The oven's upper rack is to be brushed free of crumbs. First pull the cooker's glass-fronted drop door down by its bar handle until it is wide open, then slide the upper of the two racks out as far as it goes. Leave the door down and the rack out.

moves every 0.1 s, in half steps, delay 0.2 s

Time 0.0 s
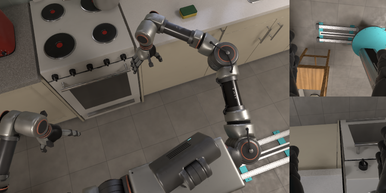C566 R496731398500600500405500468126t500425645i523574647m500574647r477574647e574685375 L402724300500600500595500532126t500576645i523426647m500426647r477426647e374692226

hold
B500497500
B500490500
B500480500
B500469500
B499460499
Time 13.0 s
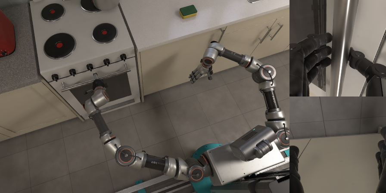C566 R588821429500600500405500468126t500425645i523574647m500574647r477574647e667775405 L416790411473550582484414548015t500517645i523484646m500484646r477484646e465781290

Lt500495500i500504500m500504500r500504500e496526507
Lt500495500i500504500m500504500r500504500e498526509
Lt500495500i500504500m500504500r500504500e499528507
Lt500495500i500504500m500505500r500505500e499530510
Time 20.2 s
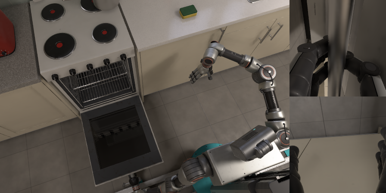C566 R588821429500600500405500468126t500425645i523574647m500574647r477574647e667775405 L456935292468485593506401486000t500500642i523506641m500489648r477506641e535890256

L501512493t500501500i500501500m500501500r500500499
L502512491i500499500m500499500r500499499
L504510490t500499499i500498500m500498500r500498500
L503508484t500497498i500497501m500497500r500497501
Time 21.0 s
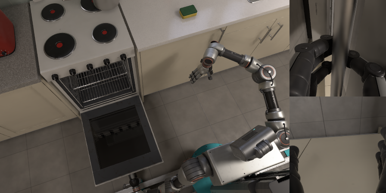C566 R588821429500600500405500468126t500425645i523574647m500574647r477574647e667775405 L457937289468485594505401486011t500513646i523496645m500485648r477497644e534889254

L523500422t500521496i500477499m500484499r500477499
L524482418t500520499i500474499m500485500r500472499e506490463
L524458420t500511501i500485501m500491500r500485501
L518432439498502499500t500504502i500496501m500496500r500496501
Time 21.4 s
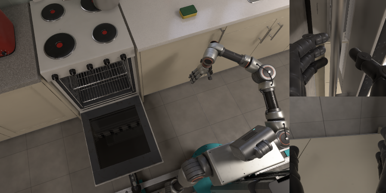C566 R588820429500600500405500468126t500425645i523574647m500574647r477574647e666775405 L462936273468485593505401486049t500534643i523468646m500468647r477467646e535888247

L509408468496502499500
L504394493496500499500t500499501r500503500
L499390507496500499500
L493394526496500499500r500501500e548502502
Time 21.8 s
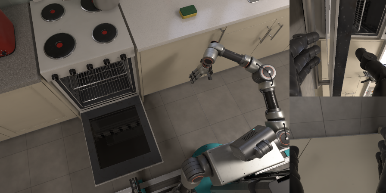C566 R588821429500600500405500468126t500425645i523574647m500574647r477574647e666775405 L465920265468488594504401489057t500539645i523463647m500464647r477463647e548888241

L488402545496500499500e532504512
L483410562496500499500e518506516
L480420575497500497500e508506518
L479430582497500497500e497508521
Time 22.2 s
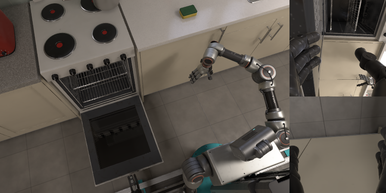C566 R588820429500600500405500468126t500425645i523574647m500574647r477574647e666775405 L463896273468494595502400495056t500538645i523464647m500464647r477464646e560888242

L476436585494500498500e489508522
L474442591494500498500
L474448594494500498500
L475452595496500499500
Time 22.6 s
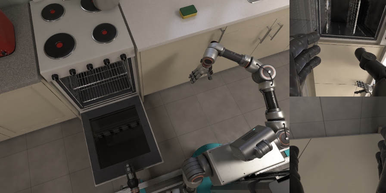C566 R588820429500600500405500468126t500425645i523574647m500574647r477574647e666775405 L457881292468499595500400499056t500538645i523464647m500464647r477464646e558889246

L475454595496500499500e462508528
L473454595493500499500e454506529
L473454598491500498500e449502528
L473454598494500498500e444500528
